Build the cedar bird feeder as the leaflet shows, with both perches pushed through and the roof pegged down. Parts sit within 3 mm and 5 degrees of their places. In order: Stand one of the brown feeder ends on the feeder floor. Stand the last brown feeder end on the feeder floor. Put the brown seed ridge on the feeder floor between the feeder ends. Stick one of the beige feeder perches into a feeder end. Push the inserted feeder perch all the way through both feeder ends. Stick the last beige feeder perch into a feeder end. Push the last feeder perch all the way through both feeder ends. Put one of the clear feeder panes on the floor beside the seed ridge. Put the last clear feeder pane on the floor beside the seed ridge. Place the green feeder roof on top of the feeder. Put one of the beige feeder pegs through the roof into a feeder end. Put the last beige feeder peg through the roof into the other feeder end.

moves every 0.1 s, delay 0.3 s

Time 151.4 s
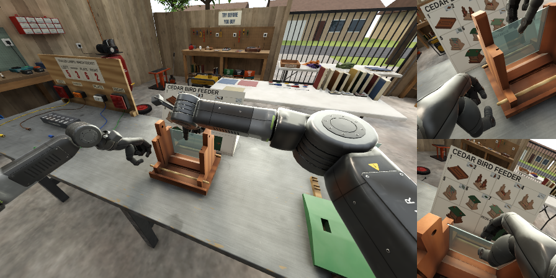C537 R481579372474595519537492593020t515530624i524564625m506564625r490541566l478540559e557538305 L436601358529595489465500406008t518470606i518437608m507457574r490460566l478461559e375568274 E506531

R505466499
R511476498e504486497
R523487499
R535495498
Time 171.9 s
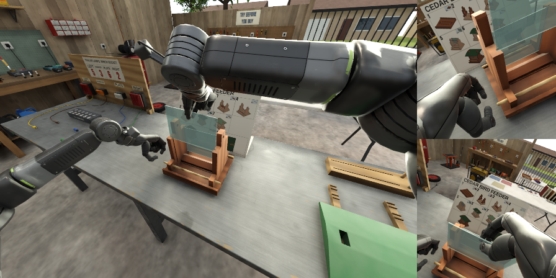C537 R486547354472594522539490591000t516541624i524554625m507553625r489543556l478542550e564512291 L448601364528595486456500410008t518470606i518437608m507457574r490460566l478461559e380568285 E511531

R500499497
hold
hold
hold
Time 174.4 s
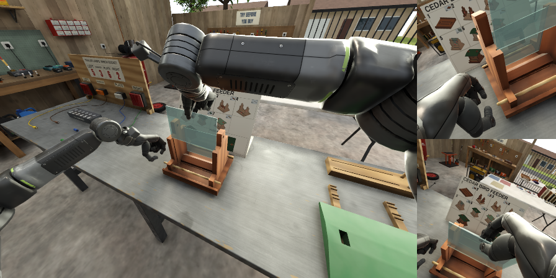C537 R487547354475594521540490591000t516541624i524554625m507553625r489543556l478542550e563511291 L448601364528595486456500410008t518470606i518437608m507457574r490460566l478461559e380568285 E511531

R501499497500499500500
hold
Rm500491496
hold
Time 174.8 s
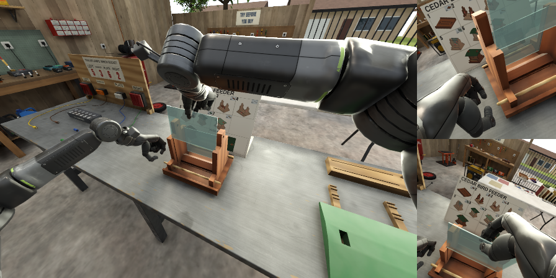C537 R487547355475594522542490590000t516541624i524554625m506553625r489543556l478542550e562511291 L448601364528595486456500410008t518470606i518437608m507457574r490460566l478461559e380568285 E511531

R500499498
R499503499500500499500
R497507500499499498500
R497515501499499498500
R498522500499500498500
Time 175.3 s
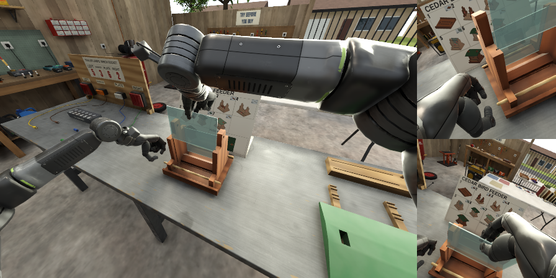C537 R487547355475594521541490591000t515540624i524554625m506553625r489543556l478542550e562511291 L448601364528595486456500410008t518470606i518437608m507457574r490460566l478461559e380568285 E511531

R500529499500500499500
R501531498e503522510
R501532499
R501532499e502528511
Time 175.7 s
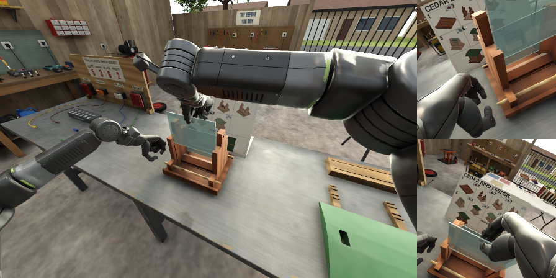C537 R486553355478595520540490591000t515540624i524554625m506553625r489543556l478542550e560514292 L448601364528595487456500410008t518470606i518437608m507457574r490460566l478461559e380568285 E511531

R501533498e500528511
R501532498e501525508
R501525499e500517505
R501518499e499518505
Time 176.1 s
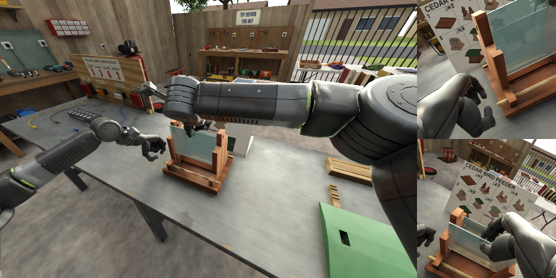C537 R485567355478595520540490591000t515540624i524554625m506553625r489543556l478542550e562523296 L448601364528595486456500410008t518470606i518437608m507457574r490460566l478461559e380568285 E511531

R501509498
R501503498
hold
hold
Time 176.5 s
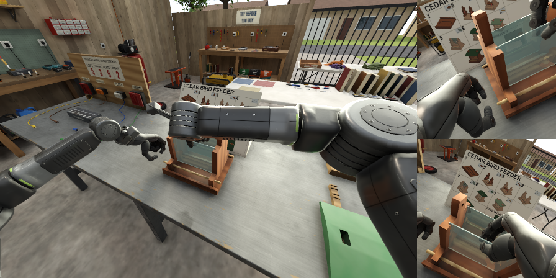C537 R485578355478595520540490591000t515540624i524554625m506553625r489543556l478542550e562531299 L448601364528595486456500410008t518470606i518437608m507457574r490460566l478461559e380568285 E511531

Rt500508497i499497499m500495497
Rt499500500i500499500m500499500
Rt500499500i500501500m500501500
Rt500499500i500502500m500502500
Rt500498500i500503500m500502500
Rt500498500i500503500m500503500
Rt500491500i500508500m500510500r500498503l500499503
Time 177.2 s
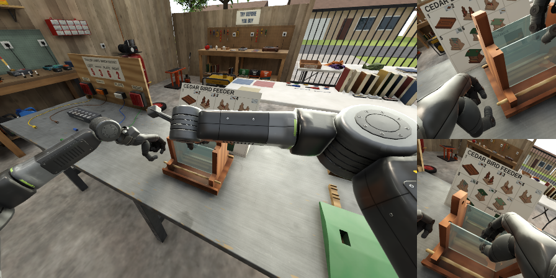C537 R486579355478595520540490591001t515539624i524555625m506554626r489543556l478542550e563533299 L448601364528595486456500410008t518470606i518437608m507457574r490460566l478461559e380568285 E511531

Rt500493500m500509500r500499503
Rt500494500r500498506l501498506
Rr500499503l501499503
Rr500500502
